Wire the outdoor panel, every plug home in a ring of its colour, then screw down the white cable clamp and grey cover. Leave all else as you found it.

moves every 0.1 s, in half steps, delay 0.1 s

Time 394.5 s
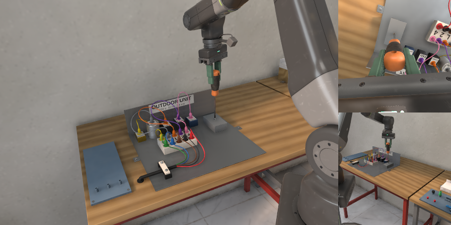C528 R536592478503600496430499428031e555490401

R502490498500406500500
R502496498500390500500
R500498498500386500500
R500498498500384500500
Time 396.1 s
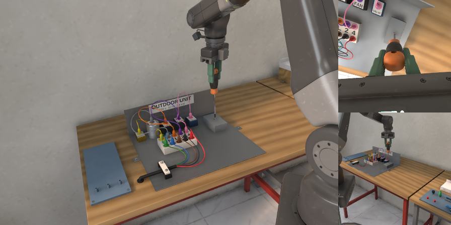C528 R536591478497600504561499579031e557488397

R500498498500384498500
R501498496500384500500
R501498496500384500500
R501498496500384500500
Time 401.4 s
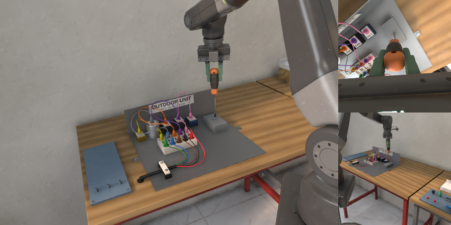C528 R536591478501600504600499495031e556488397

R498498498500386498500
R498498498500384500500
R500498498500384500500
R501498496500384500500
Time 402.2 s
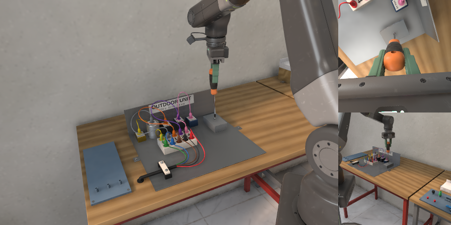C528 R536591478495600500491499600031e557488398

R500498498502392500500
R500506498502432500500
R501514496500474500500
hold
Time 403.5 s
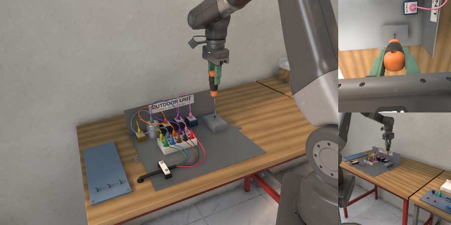C528 R536593478495600500474499596031e557489399

R500502498500620500500
R502502498500620500500
R502502498500620500500
R500502498500620500500
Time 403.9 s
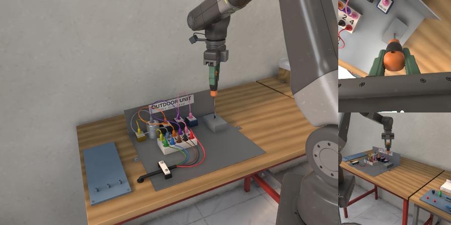C528 R536593478497600504557499582031e557488398

R500502498500620500500
R501502496500620500500
R503502497500620500500
R503502497500620500500
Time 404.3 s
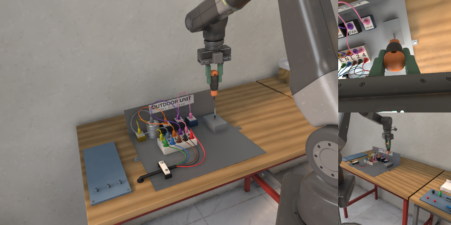C528 R536593478501600505600499509031e556488397

R501502496498620500500
R501502496498620500500
R501502496500618500500
R501502494500618500500
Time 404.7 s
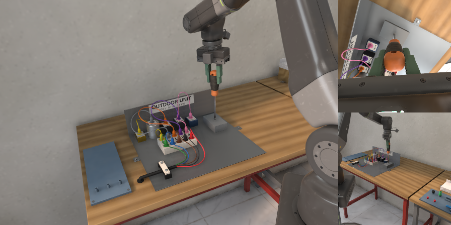C528 R536593478504600503578499438031e555489399

R501502494500620500500
R501502496500620500500
R501502496500620502500
R501502496500620502500
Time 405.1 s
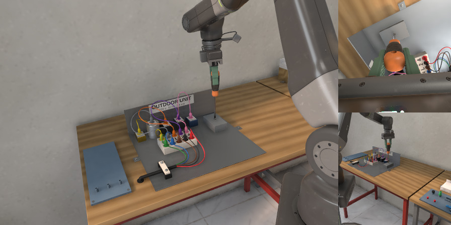C528 R536593478505600499492499400031e555490400

R499502496500612500500
R499502496500572500500
R501502496500528500500
hold
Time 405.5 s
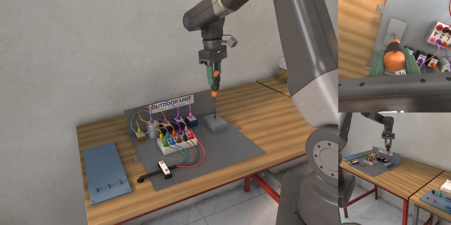C528 R536593478503600496430499429031e555490401

hold
R501492496500490500500
R501486496500472500500
R500486498500438500500
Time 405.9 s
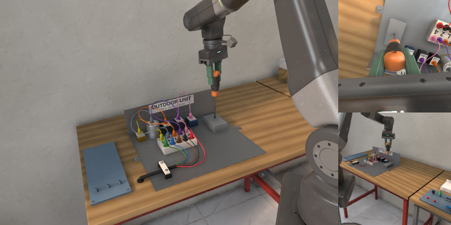C528 R536593478502600496428499431031e555490401

R500492498500404500500
R500496498500388500500
R500498498500386500500
R500498498500386500500
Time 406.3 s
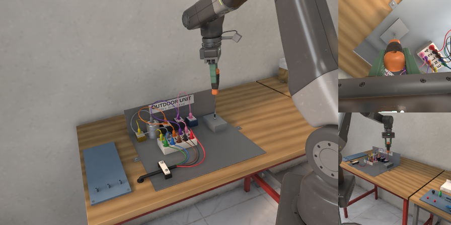C528 R536591478504600498482499402031e555489399

R500498498500384500500
R500496498500384500500
R500496498500386500500
R500498498500386500500
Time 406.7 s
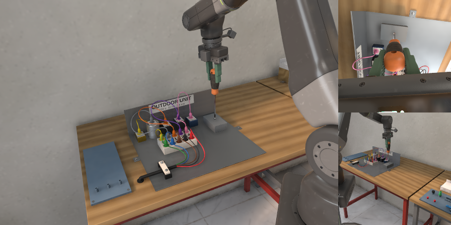C528 R536591478504600502562499422031e555489398

R500500498500384500500
R500498498500384500500
R500496498500386500500
R501498496500386500500
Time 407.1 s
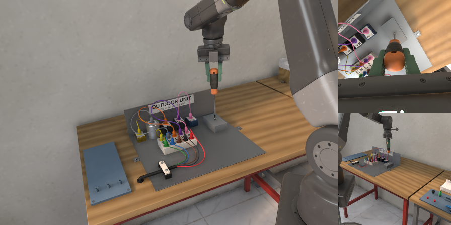C528 R536591478501600504600499496031e556488397

R501498496502384500500
R500498498502384500500
R498496498500384500500
R498498498500384498500
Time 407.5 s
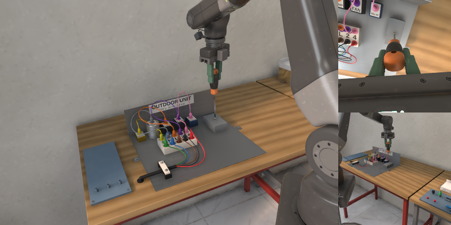C528 R536591478497600504569499572031e557488397

R501498496500386498500
R501498496500386500500
R501498496500384502500
R501498496500384500500
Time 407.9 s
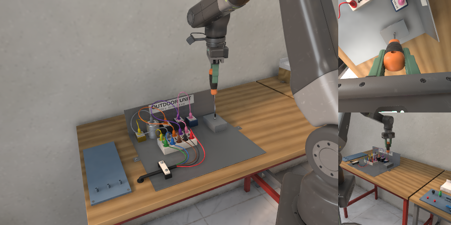C528 R536591478496600500491499600031e557488398

R501500496502392500500
R500506498502432500500
R500514498
R501510496500496500500
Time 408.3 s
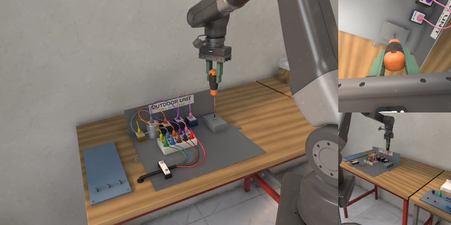C528 R536592478496600498428499569031e557489400

hold
R500502498
R500502498
R500502498500508500500
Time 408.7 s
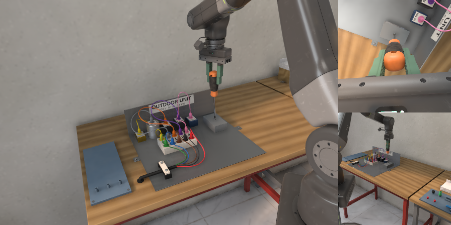C528 R536593478496600498427499568031e557489400

R500502498500550500500
R500502498500594500500
R500502498500614500500
R500502498500618500500
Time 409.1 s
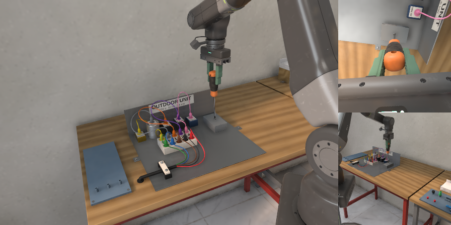C528 R536593478495600499454499589031e557489400

R500502498500620500500
R500502498500620500500
R500502498500620500500
R501502496500620500500
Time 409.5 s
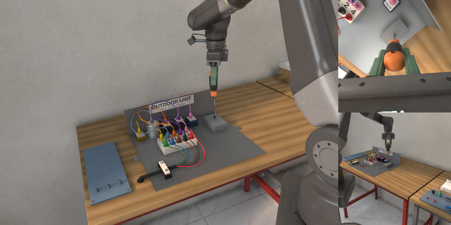C528 R536593478496600503538499593031e557488398

R503502497500620500500
R503502497500620500500
R501502496498620500500
R501502496498620500500
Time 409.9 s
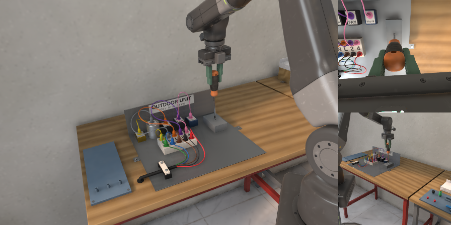C528 R536593478499600505595499531031e556488397

R501502496500620500500
R503502497500620500500
R503502497500620500500
R501502496500620500500
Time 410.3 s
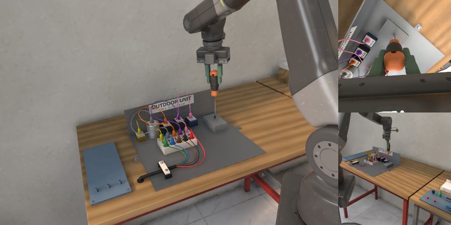C528 R536593478503600504585499447031e555489398

R501502496500620500500
R501502496500620500500
R501502494500620500500
R501502496500620500500
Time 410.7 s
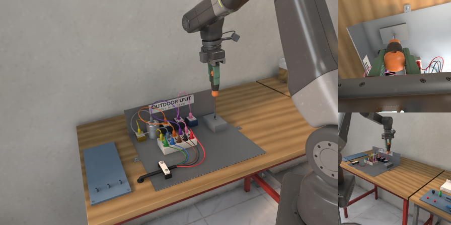C528 R536593478505600500514499401031e555490400

R501502496500620500500
R499502496500614500500
R499502496500572500500
R501502496500528500500
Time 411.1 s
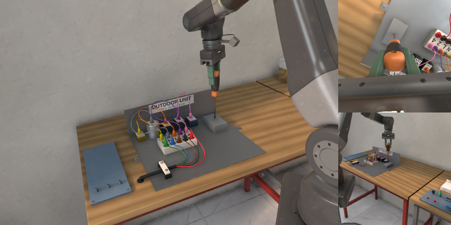C528 R536593478503600496434499425031e555490401

hold
hold
R501492496500490500500
R501484496500472500500
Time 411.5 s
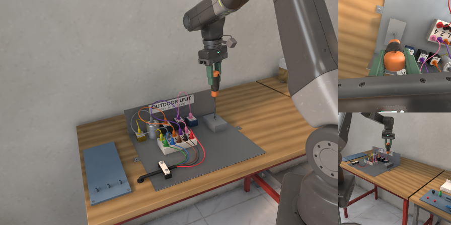C528 R536593478502600496426499433031e555490401

R501486496500436500500
R500494498500404500500
R500498498500390500500
R500498498500386500500
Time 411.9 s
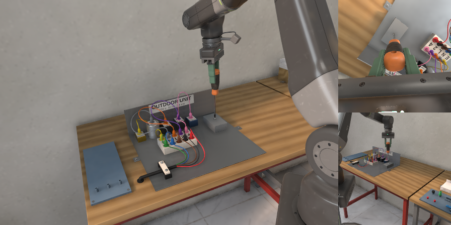C528 R536591478504600497462499408031e555490400

R500496498500384500500
R500496498500384500500
R500498498500386500500
R500498498500386500500
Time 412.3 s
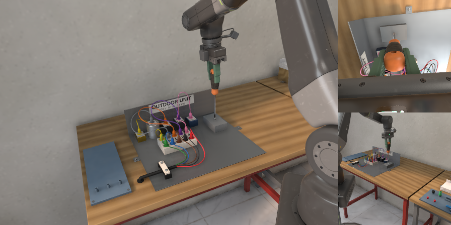C528 R536591478505600501544499410031e555489398

R500498498500384500500
R500498498500384500500
R500498498500386500500
R501498496500386500500
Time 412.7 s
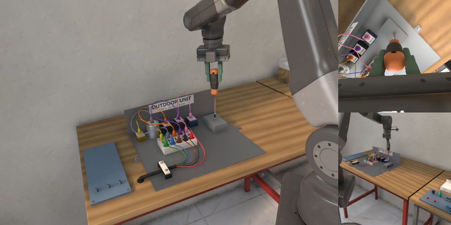C528 R536591478502600504597499474031e556488397

R501496496500384500500
R500496498500384500500
R500498498500384500500
R499498496502386500500
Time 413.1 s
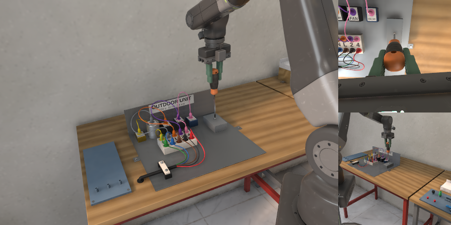C528 R536591478498600504583499556031e557488397

R499498496502386500500
R501498496500384498500
R500498498500384500500
R500498498500384500500
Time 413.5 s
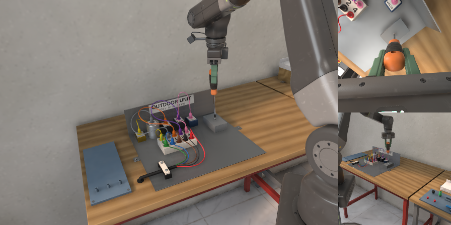C528 R536591478496600502512499599031e557488398

R501498496500384500500
R501498496500392500500
R500506498502432500500
R501514496
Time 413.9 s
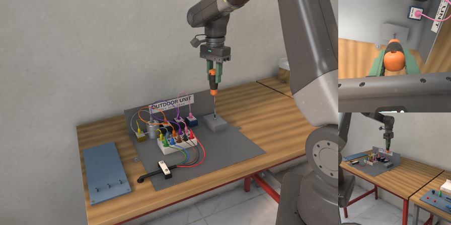C528 R536591478496600497435499576031e557489399

R501510496
R500502498500500500500
hold
hold
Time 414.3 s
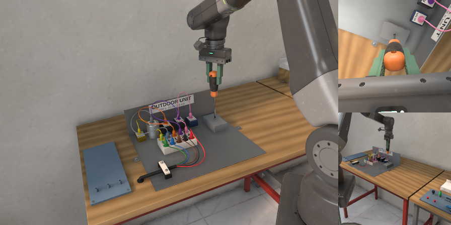C528 R536593478496600498427499568031e557489400

R500502498500548500500
R500502498500598500500
R500502498500618500500
R500502498500620500500
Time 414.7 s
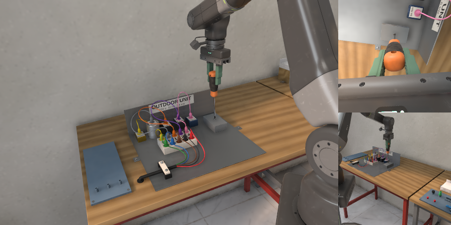C528 R536593478495600499454499589031e557489400

R500502498500620500500
R502502498500620500500
R503502497500620500500
R501502496500620500500
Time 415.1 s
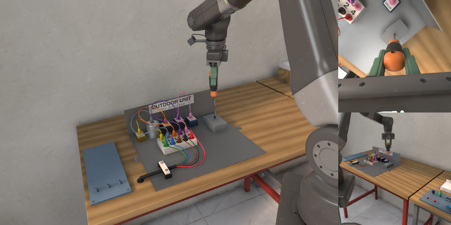C528 R536593478496600503538499593031e557488398

R501502496498620500500
R500502498498620500500
R501502496498618500500
R501502496500618500500
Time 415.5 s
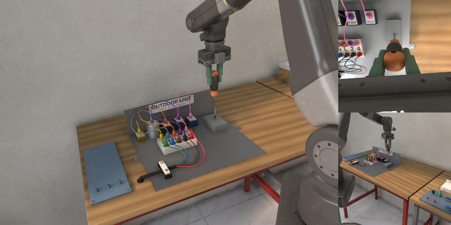C528 R536593478500600505595499530031e556488397

R503502495500620500500
R503502497500620502500
R501502496498620502500
R501502496498620500500
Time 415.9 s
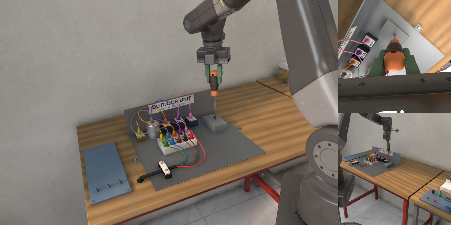C528 R536593478503600504590499456031e555489398

R499502494500620500500
R501502494500620500500
R501502494500620502500
R501502496500620502500
